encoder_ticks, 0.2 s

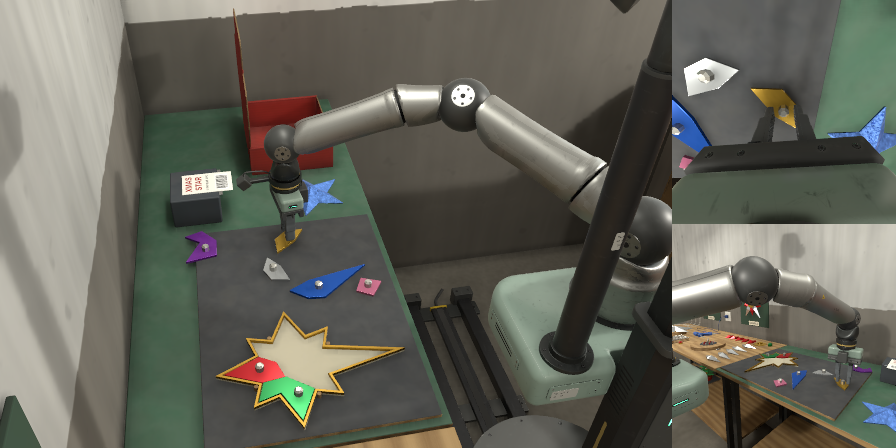R joints -34 71 53 61 -53 70 -17, 411 565 34, 0 0 -100, 99 14 0, 28. Torso joints 462. Base. Camera -705 670 960, 76 -15 -63, -18 -98 1
1665,2851,2646,2741,1448,2848,1856,28,462,0,0,2048

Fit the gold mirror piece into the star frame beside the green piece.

1665,2854,2643,2742,1447,2842,1857,28,462,0,0,2048
